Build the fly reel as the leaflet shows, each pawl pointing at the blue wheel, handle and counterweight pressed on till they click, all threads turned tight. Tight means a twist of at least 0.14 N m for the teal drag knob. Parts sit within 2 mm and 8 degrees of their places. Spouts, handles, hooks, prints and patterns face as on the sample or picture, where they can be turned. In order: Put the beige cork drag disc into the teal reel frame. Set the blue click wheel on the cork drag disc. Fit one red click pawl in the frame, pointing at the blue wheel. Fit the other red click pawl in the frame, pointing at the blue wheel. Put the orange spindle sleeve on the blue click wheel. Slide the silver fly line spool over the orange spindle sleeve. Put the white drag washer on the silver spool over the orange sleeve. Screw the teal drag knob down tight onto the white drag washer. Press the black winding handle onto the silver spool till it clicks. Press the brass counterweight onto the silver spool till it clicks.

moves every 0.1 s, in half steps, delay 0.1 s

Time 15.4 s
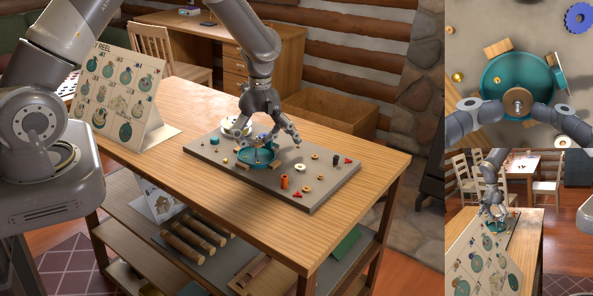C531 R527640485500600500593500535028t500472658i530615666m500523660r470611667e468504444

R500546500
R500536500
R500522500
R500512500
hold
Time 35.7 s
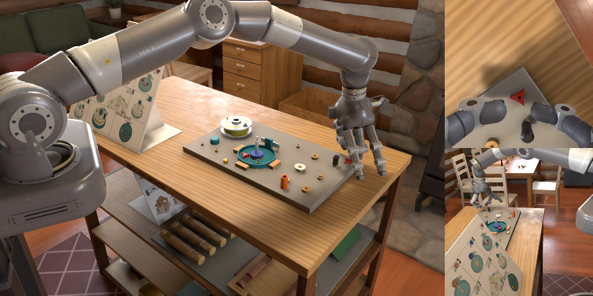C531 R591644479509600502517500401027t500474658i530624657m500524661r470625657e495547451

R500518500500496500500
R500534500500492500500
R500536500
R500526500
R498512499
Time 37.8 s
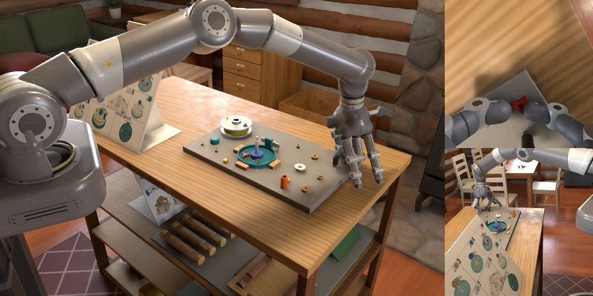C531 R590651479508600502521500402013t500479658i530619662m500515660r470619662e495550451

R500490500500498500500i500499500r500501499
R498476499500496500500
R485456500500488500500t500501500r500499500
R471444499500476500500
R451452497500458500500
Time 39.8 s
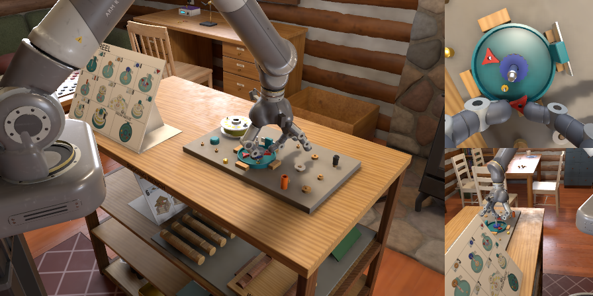C531 R531643477497600508590500545013t500479658i530614666m500515660r470615664e475505434

R486516498500486500500
hold
R500502500
hold
hold
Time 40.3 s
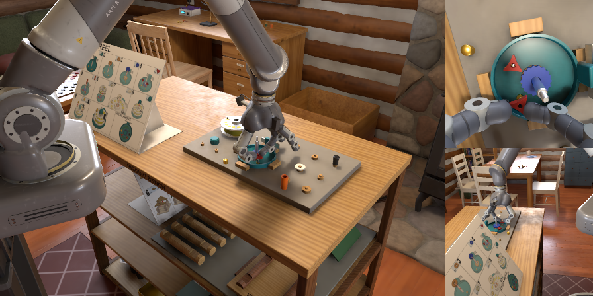C531 R526645477496600507583500556013t500479658i530614666m500515660r470615664e475505434

R501504498
R501506498499498502500
R502506501499494502500
R502506501500494500500
R500508500
R498510499
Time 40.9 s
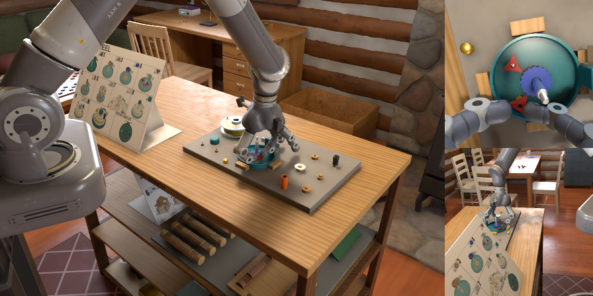C531 R527646477495600507581500559013t500479658i530614666m500515660r470615664e477506434

R500512500
R500510500
R500508500
hold
hold
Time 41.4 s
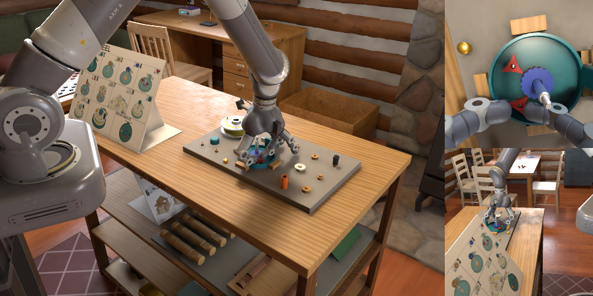C531 R527648477495600507581500559013t500479658i530614666m500515660r470615664e477506434

hold
Ri500501500m500499500
Rt500499500m500499500
Rt500498500m500502500
Rt500496500i500499500m500503500
Rt500496500i500497502m500504500
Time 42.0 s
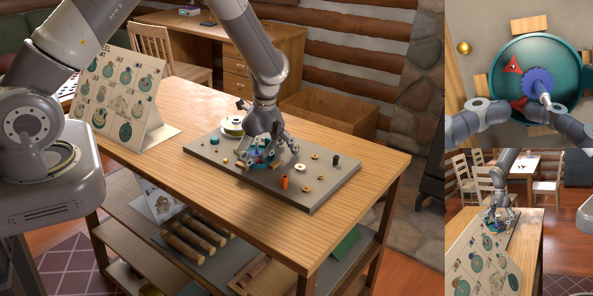C531 R527648477495600507581500559014t500479658i530614666m500516660r470615664e477507434

hold
Rt500497501i500498502m500502500
hold
R501494498t500498501
R501478496t500498501i500501499
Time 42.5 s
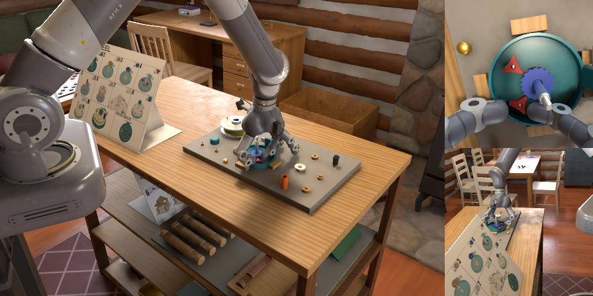C531 R527648477495600507581500559021t500476658i530612667m500520660r470615664e477507434

R509466484498504499500t500495500i500507495m500507500r500504498
R520460462497512497500t500496500i500510492r500506495
R534466443497518497500i500510492r500507495
R542478428495520497500t500499500i500507494r500504496
R543492423492522498500i500504496r500503497
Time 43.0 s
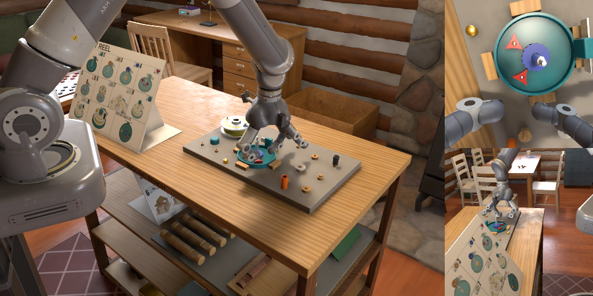C531 R531640469497600505585500552031t500471658i530620661m500526660r470619662e474501430

R542498426492520498500r500505496
R538500436495518497500i500502498
R527504453497514497500r500505496
R513506474r500504496
R505504491498502499500r500502498
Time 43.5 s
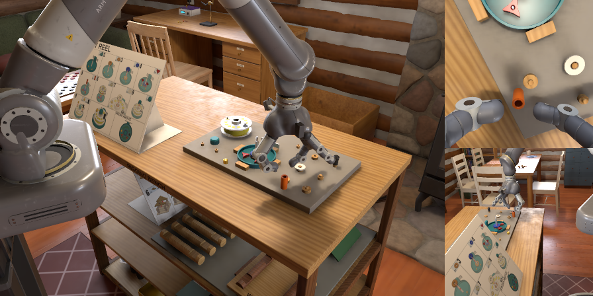C531 R541638451500600501593500536032t500471658i530624657m500527660r470622659e475501426

hold
R500502500
hold
R500510500
R500520500
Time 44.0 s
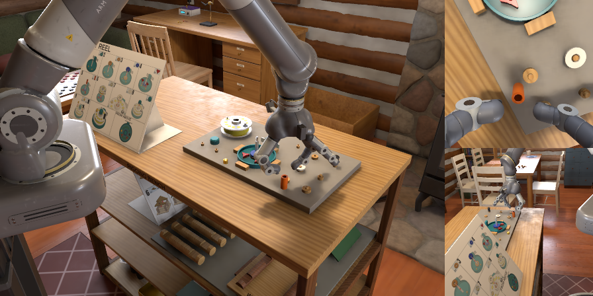C531 R542638450500600500594500535032t500471658i530625657m500527660r470624657e476501426

R500530500
R500538500
R500534500
R500524500
R500514500
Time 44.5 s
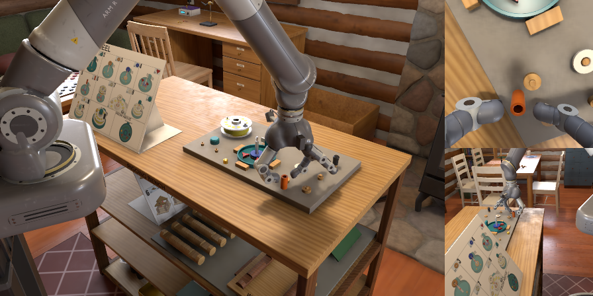C531 R542646450500600500594500535032t500471658i530625657m500527660r470624657e480506428

hold
hold
Rt500505500m500495500
hold
Rt500505500m500495500
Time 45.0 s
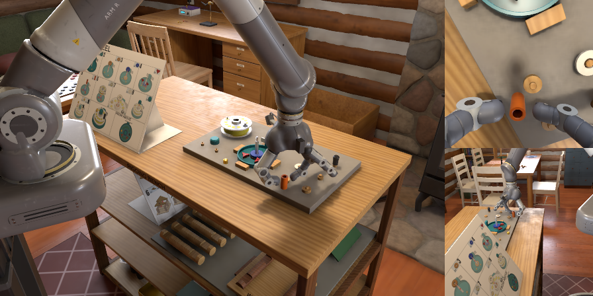C531 R542647450500600500594500535029t500473658i530625657m500525660r470624657e480506428

Rt500504500m500495500
Rm500495500
Rt500503500m500495500
Rt500503499m500495499
Rt500504499m500495499
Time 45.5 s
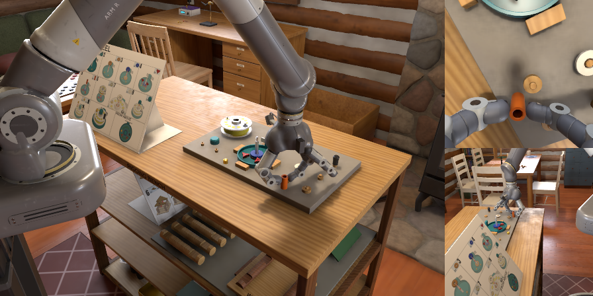C531 R542647450500600500594500535017t500477659i530625657m500517660r470624657e480506428

Rt500500499m500499499
Rt500501499i500495504m500497499r500496504
Ri500493506r500493506
Rt500502499i500493506m500496498r500493506
Ri500493505
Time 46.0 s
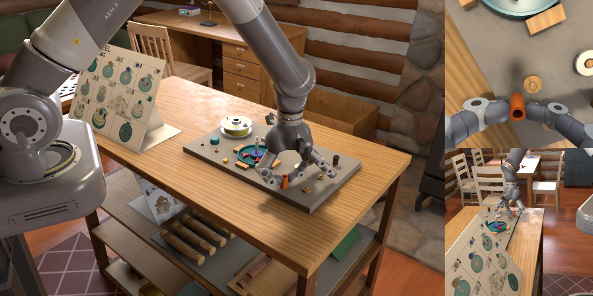C531 R542647450500600500594500535014t500478658i530619661m500516660r470619662e480506428

Ri500493506r500496503
Ri500494504m500497499
Ri500495503r500497502
R500490500i500499500r500497502
R499476502i500499500r500497502
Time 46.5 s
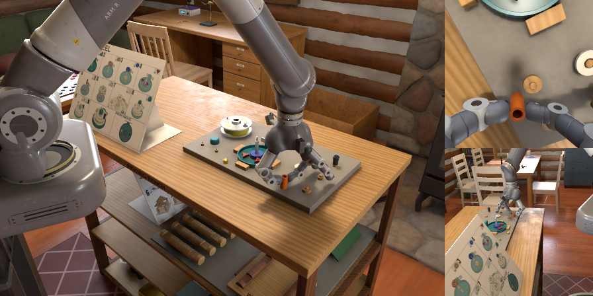C531 R542647450500600500594500535014t500478658i530611668m500516660r470615665e480506428

R493454517r500497502
R484440535
R474442559
R467454576
R465466586
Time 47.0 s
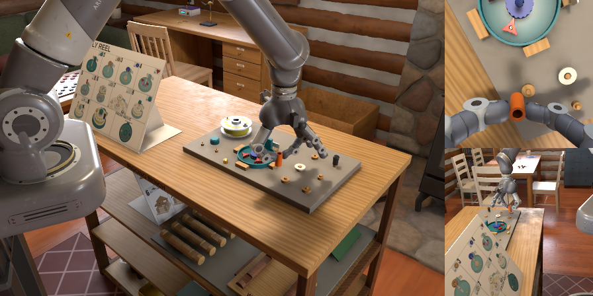C531 R538633460500600500594500535014t500478658i530610667m500516660r470612667e472500429

R464472590
R462478589
R463484583
R473498561
R484510537
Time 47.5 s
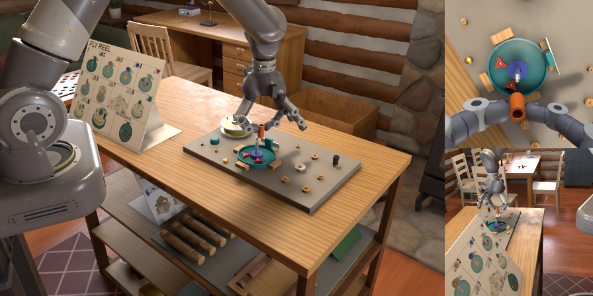C531 R527627484500600500594500535014t500478658i530610667m500516660r470611667e464498439

R493510517
hold
hold
R501502498
hold
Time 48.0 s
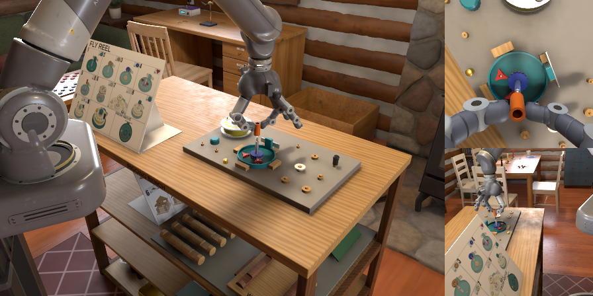C531 R527628486500600500594500535014t500478658i530610667m500516660r470611667e464499440

R500506500
R501510498
R501518498
R500524500
R500524500
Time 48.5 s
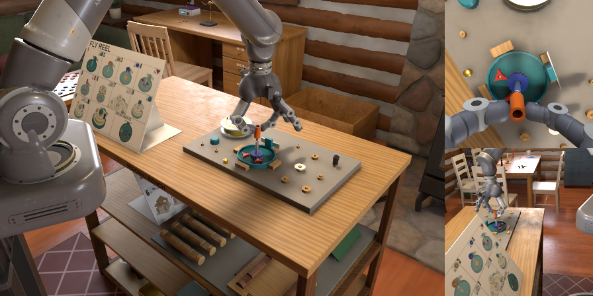C531 R527630486500600500594500535014t500478658i530610667m500516660r470611667e465500440

R500522500
R500526500
R500530500
R500536500
R500538500
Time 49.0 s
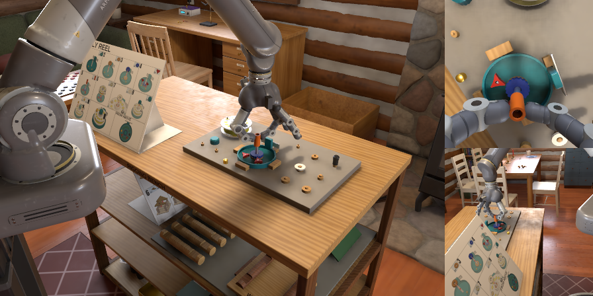C531 R527637486500600500594500535014t500478658i530610667m500516660r470611667e468503442

R500530500
R500520500
R500510500
hold
hold
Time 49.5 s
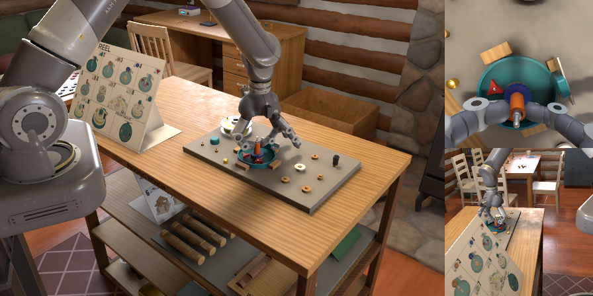C531 R527643486500600500594500535014t500478658i530610667m500516660r470611667e470506444

Rt500501500
Rm500499500
Rt500499500m500501500
Rt500498500m500502500
Rt500496500m500504500
Rt500495500m500505500
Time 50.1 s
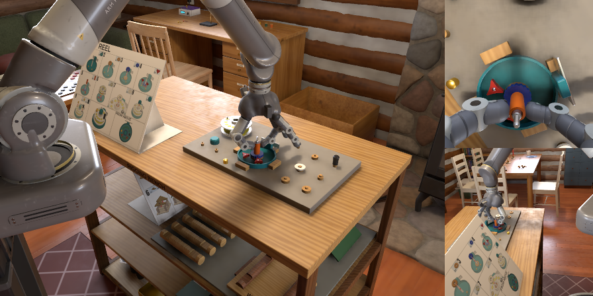C531 R527643486500600500594500535018t500477658i530610667m500518660r470611667e470506444

Ri500507495m500507500r500506495
Rt500498500i500510494r500510493
Ri500511492r500511492
Ri500508494r500507494
R500500500i500505496r500503497
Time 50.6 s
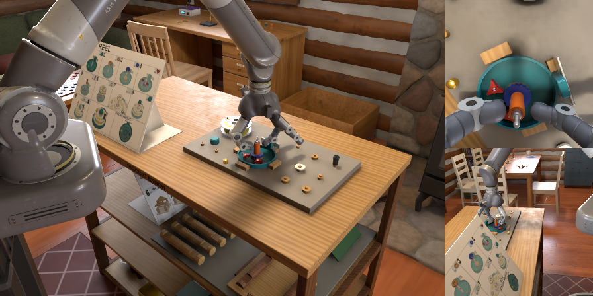C531 R527643486500600500594500535028t500473658i530620661m500524660r470622660e470506444

R500486500
R498468506500498500500i500501499r500502498
R491458525500492500500
R483462549500484500500t500497500m500504500r500501499
R474478574500476500500t500493500i500503497m500508500
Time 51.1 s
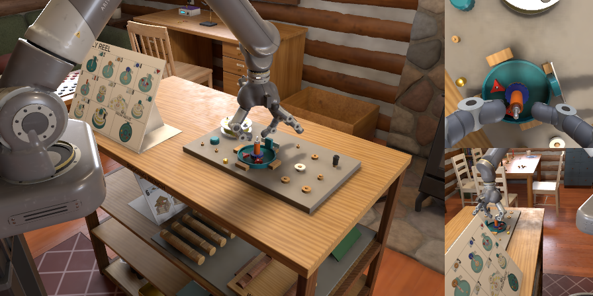C531 R526635490500600500592500539028t500473658i530622659m500525661r470624657e468503443

R471494587498472499500
R467504593498470499500
R467508595500470500500
R469508591502470501500
R472508583502472501500
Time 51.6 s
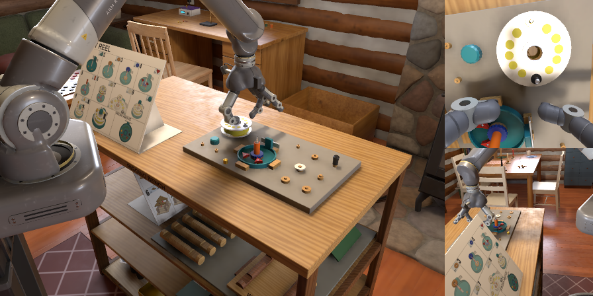C531 R517634517500600500576500565043t500466658i530622659m500532661r470624657e465510455

R477510564500480500500
R484510543500486500500
R492506521
hold
hold
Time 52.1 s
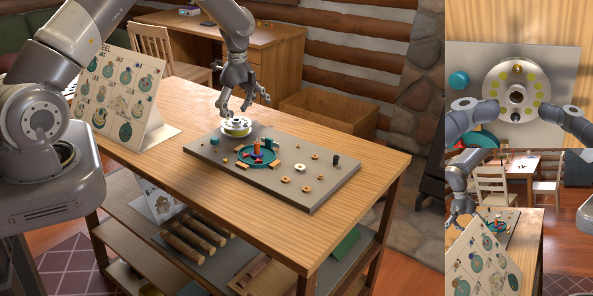C531 R513636528500600499568501573043t500466658i530622659m500532661r470624657e465515460

hold
hold
R501518498
R499534498502498501500
R499536498
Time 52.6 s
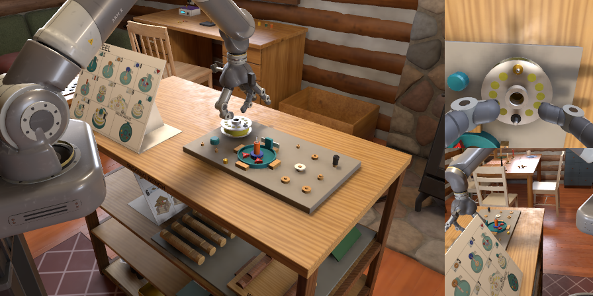C531 R513638527500600500568500573043t500466658i530622659m500532661r470624657e465515460

R499526498
R498514499
R500506500
hold
Rt500507500i500502498m500495500
Rt500508500
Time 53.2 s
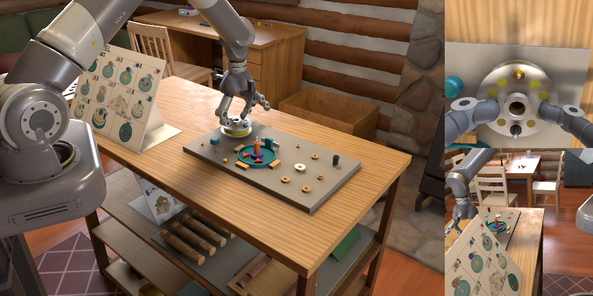C531 R513642527500600500567500574043t500466658i530622659m500532661r470624657e467517461

Rm500494500
Rm500494500
Rm500494500
Rt500502500m500494500
Rt500497500m500494500
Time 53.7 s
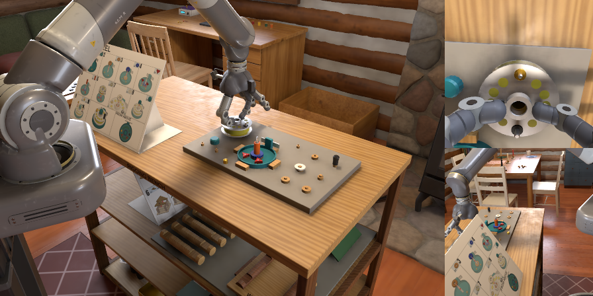C531 R513642527500600500567500574028t500474658i530621660m500524661r470624657e467517461

Rt500499499m500497498r500499501
Rt500501498i500499501m500496497r500494505
Ri500495504r500493506
Rt500505499i500493505m500496499r500492506
Rt500504499i500493505r500492506
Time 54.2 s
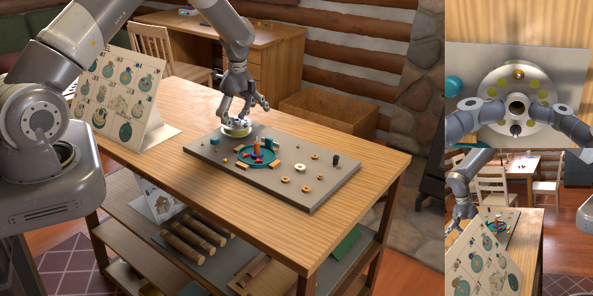C531 R513642527500600500567500574025t500473657i530620662m500521659r470620661e467517461

Ri500493505r500492506
Ri500492505r500492505
Rt500503499i500492505m500495498r500492505
R500502500i500494504r500492505
R500496500i500494503r500493504
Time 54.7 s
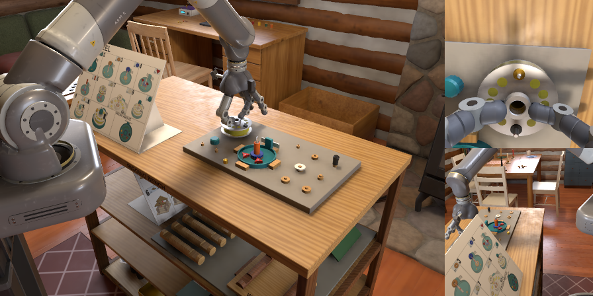C531 R513642527500600500567500574024t500474657i530608670m500521660r470608669e467517461

R500486500r500494504
R501476498
R501468498t500504499i500498501
R502456492
R507444483
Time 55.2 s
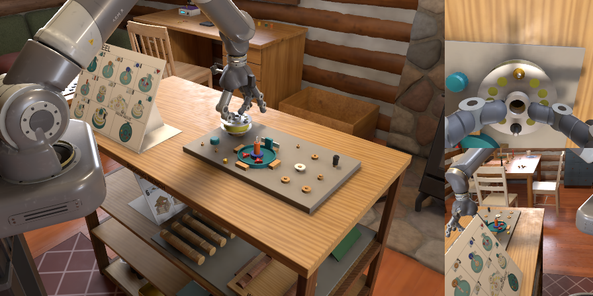C531 R513636527500600500567500574023t500474658i530601673m500520660r470601674e465513458

R511444466
R518452449
R523468438498500499500
R526482432
R524490432
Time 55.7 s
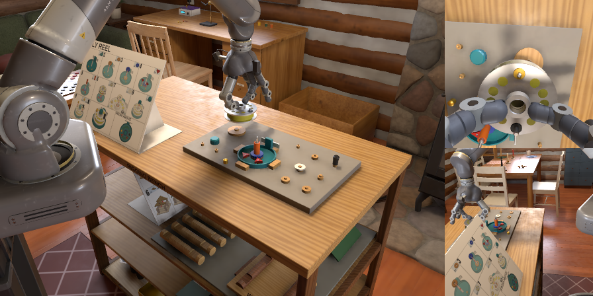C531 R516624516500600500567500574023t500475658i530600674m500521660r470600674e463505450

R525494430
R525496428
R525498430
R524502432
R521504437
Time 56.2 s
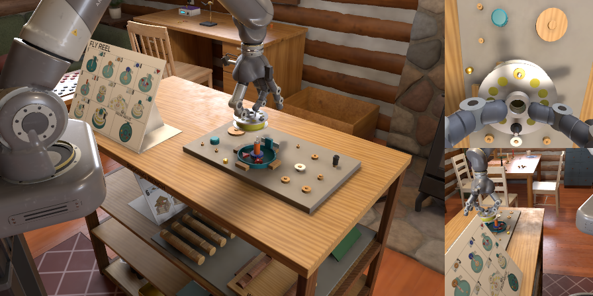C531 R523622497500600500567500574023t500475658i530600674m500521660r470600674e464499440

R516512457
R509516475
R503512490
hold
hold
